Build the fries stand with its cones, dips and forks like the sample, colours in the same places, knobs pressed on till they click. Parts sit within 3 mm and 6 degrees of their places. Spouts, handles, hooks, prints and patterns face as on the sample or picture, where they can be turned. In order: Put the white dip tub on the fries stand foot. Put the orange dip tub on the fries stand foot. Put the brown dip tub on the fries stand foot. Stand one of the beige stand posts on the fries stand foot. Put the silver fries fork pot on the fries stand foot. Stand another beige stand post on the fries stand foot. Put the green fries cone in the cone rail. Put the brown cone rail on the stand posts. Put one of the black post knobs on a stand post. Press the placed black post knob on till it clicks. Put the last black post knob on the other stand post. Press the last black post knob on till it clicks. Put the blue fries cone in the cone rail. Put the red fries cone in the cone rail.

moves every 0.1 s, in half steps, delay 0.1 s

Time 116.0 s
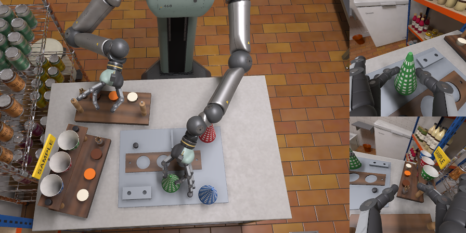C567 R437760371477541412408461506040t500470645i523603629m500528647r477602629e392782471 L502788308460553426412500548032t500525645i523411639m500476646r477408638e575761425

R490486494497498492500 L502450505i500503502r500505503
R486484492496498494500 L500446506500504500500
R484486492496498494500 L500444506500506500500
R485484490496498494500 L500444506500506500500
R485484490496498494500 L499444508500506500500
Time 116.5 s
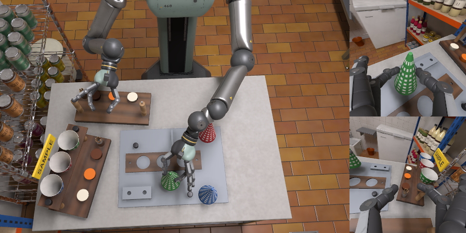C567 R433757368482540410405468505040t500470645i523603629m500528647r477602629e415799471 L502774308457553427414500551032t500525645i523413641m500476646r477412640e575756422

R485484490496498494500 L498446510500508500500
R482484491497498492500 L497444512500508500500
R482484491497496492500 L497446514500508500500e501470492
R483484489497496492500 L495446517500508500500e501470492
R484484487497498492500e588482455 L495448519500508500500e501472492
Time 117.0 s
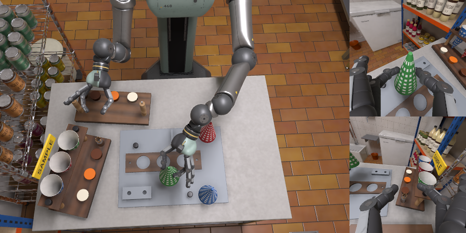C567 R428753365488538408403475502040t500470645i523603629m500528647r477602629e450804463 L501760311452553430418500557032t500525645i523413641m500476646r477412640e576749420

R477480487497498492500 L491448522500508500500
R472478485495496490500 L491450524500508500500
R471474482494494487500 L486452529500508500500
R471474480494494487500 L488460532502506501500
R464470477494494487500 L486466535500506500500
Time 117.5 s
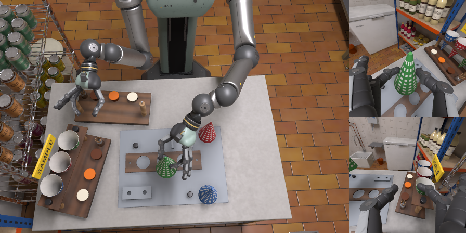C567 R421748360496535406401485498040t500470645i523603629m500528647r477602629e472791445 L498748317447553434422500562032t500525645i523413641m500476646r477412640e575744419

R457466472494494483500 L483468538
R453462471493494480500 L484480535500504500500
R448458467493492480500 L487488527
R445456464492490477500 L493494517
R444454463491490475500
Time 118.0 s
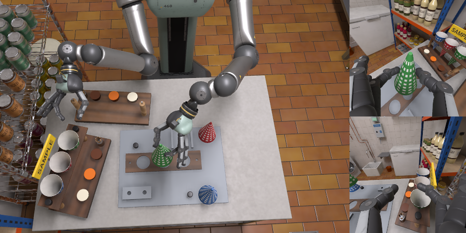C567 R408738352509528405400502491040t500470645i523603629m500528647r477602629e472767425 L494742325445553435424501565032t500525645i523413641m500476646r477412640e575745419

R445454466490490477500 L500498504
R447454466492490477500
R455462472493492480500
R469474481494496487500
R484482492
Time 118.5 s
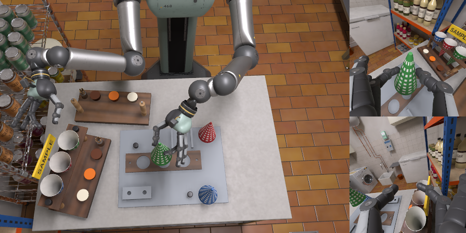C567 R395728342523517404404522481040t500470645i523603629m500528647r477602629e460746415 L494742326445553435424500565032t500525645i523413641m500476646r477412640e575745419

R496490499499500497500
hold
hold
hold
B500503505
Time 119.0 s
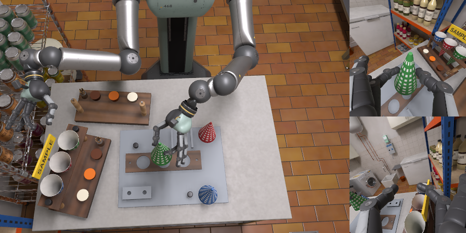C567 R393726341524515404405524480040t500470645i523603629m500528647r477602629e459745414 L494742326445553435424500565032t500525645i523413641m500476646r477412640e575745419

B501510518
B502520536
B503528551
B503531557
B503530555
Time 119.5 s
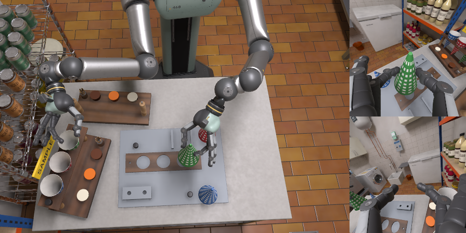C567 R431726326537516409409523467040t500470645i523603629m500528647r477602629e486745408 L533742325455553428415500553032t500525645i523413641m500476646r477413640e600745429

B502524543
B501514526
B501506513
R485504500500500500500 B503507517
L496500499500500500500 B506515534
